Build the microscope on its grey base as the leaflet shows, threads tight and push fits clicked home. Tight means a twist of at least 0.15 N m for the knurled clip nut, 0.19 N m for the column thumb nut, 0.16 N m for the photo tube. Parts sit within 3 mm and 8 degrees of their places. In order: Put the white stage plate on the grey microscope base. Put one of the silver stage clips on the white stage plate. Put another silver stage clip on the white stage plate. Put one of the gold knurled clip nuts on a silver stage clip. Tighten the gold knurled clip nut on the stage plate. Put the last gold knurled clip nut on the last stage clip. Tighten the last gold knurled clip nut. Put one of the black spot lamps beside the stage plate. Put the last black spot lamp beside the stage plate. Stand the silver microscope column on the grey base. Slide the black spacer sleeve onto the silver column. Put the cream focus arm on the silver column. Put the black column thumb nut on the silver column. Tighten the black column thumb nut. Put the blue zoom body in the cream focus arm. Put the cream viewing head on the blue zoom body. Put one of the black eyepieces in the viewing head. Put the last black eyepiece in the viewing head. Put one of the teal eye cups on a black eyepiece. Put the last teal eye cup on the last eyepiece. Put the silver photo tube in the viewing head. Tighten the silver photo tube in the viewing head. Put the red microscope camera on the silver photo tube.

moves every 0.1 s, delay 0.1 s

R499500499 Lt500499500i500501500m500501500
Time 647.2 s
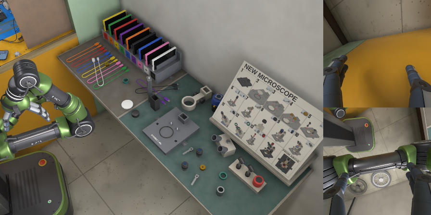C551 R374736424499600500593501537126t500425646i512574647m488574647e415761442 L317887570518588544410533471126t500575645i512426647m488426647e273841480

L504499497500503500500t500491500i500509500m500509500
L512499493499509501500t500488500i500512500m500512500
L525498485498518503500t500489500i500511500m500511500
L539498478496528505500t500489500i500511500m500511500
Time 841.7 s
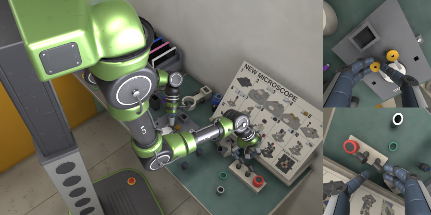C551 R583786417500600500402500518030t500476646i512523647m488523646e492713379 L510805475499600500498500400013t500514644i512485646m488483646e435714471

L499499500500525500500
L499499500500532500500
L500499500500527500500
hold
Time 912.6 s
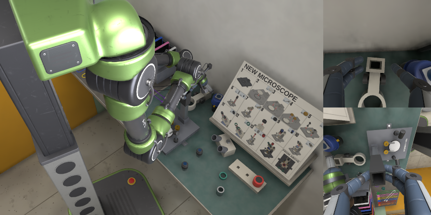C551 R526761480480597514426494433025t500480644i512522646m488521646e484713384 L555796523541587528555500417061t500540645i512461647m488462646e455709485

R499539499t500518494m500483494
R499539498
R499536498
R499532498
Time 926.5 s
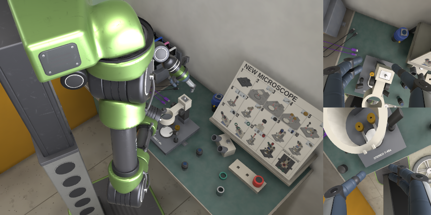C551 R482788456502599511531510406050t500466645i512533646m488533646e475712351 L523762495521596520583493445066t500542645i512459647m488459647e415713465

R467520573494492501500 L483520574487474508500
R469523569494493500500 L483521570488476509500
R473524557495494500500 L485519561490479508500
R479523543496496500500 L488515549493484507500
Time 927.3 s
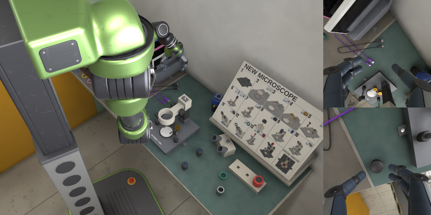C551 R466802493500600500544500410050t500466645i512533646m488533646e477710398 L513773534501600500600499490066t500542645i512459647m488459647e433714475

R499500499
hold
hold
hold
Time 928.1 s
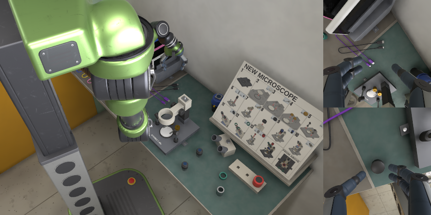C551 R465803493500600500544500410050t500466645i512533646m488533646e476710399 L513773534500600500600500491066t500542645i512459647m488459647e434714476

hold
R500506498
R501513497
R501519497
R500520498
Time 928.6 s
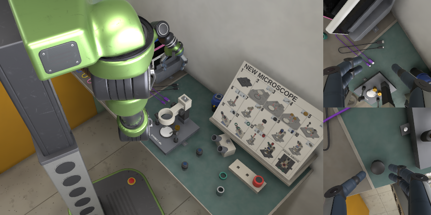C551 R465805493500600500544500410050t500466645i512533646m488533646e476710400 L513773534500600500600500491066t500542645i512459647m488459647e434714476

R500516498
R500510499
R500505499
hold
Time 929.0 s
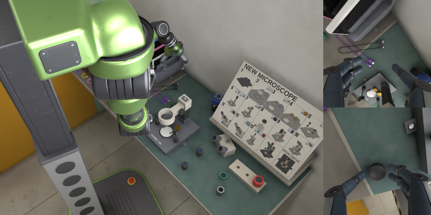C551 R466810493500600500544500410050t500466645i512533646m488533646e476708404 L513773534500600500600500491066t500542645i512459647m488459647e434714476

hold
hold
R499500500501500500500t500503500i500496500m500496500
R499500501t500511500i500489500m500489500
Rt500504500i500497500m500497500
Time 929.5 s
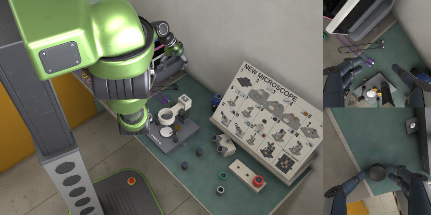C551 R466811493500600500544500410047t500468645i512531646m488531646e476708405 L513773534500600500600500491066t500542645i512459647m488459647e434714476

R499499500i500498500m500498500
Rt500504500i500495500m500495500
Rt500504500i500495500m500495500
Ri500495500m500495500
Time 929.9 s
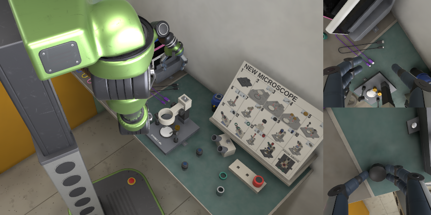C551 R465811493500600501544500410035t500473645i512525647m488526647e476708405 L513773534500600500600500491066t500542645i512459647m488459647e434714476

Rt500504499i500497499m500497499
Rt500511497i500492498m500492498
Rt500517494i500488496m500488496
Ri500488496m500488496
Rt500516495i500486496m500486496
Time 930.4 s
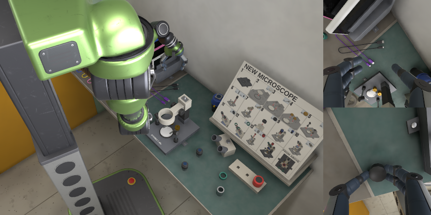C551 R465811493500600500544500410032t500475644i512524647m488524646e476708405 L513773534500600500600500491066t500542645i512459647m488459647e434714476

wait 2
R500496499
R500492499
R503483499501500500500
R507473498
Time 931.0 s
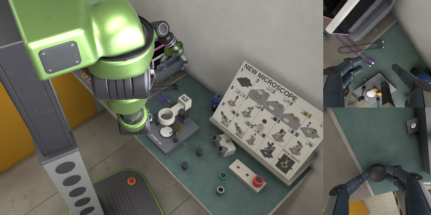C551 R465810493500600500544500410031t500476644i512524646m488524646e476708404 L513773534500600500600500491066t500542645i512459647m488459647e434714476

R517460495502501499500
R528450493503502499500
R537444490503503498500
R544443489503503498500
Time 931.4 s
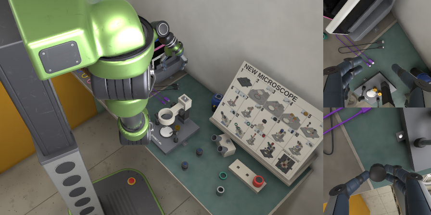C551 R470799493501600503543502410031t500476644i512524646m488524646e478711395 L513773534500600500600500491066t500542645i512459647m488459647e434714476

R547444489502503498500
R549446489502503498500
R551448489501503498500
R553450488500503498500
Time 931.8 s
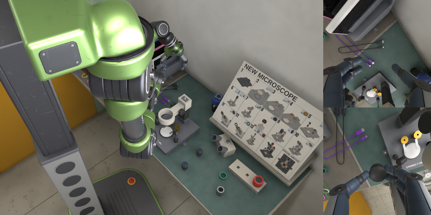C551 R486779490502600506540505409031t500476644i512524646m488524646e480713385 L513773534500600500600500491066t500542645i512459647m488459647e434714476

R555452487499503498500
R557456486498503499500
R559464485497503500500
R559474485497504501500
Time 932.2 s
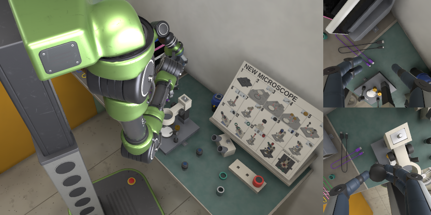C551 R505763486504600506537504407031t500476644i512524646m488524646e482713384 L513773534500600500600500491066t500542645i512459647m488459647e434714476

R549491488496504502500
R535505491497503503500
R520512494497502503500
R509511497
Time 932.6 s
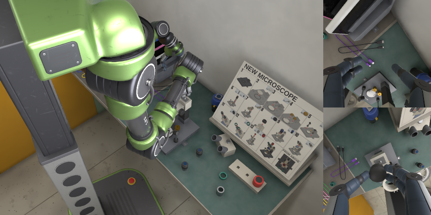C551 R522758482502600502533501406031t500476644i512523646m488524646e487712388 L513773534500600500600500491066t500542645i512459647m488459647e434714476

R503506498499501501500
hold
hold
hold
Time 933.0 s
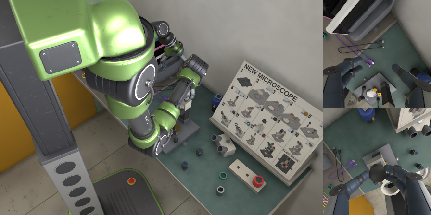C551 R525761481500600500532500405031t500476644i512523646m488524646e488712389 L513773534500600500600500491066t500542645i512459647m488459647e434714475

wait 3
R500500500501500499500
R501501500502500498500
R501503500502500498500
R500504499
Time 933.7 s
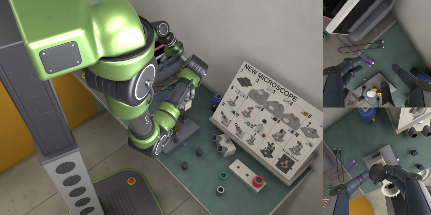C551 R525762481501600502532501405031t500476644i512523646m488524646e488712389 L513773534500600500600500491066t500542645i512459647m488459647e434714476

R500504499
R499505499
R499506499
R499506499
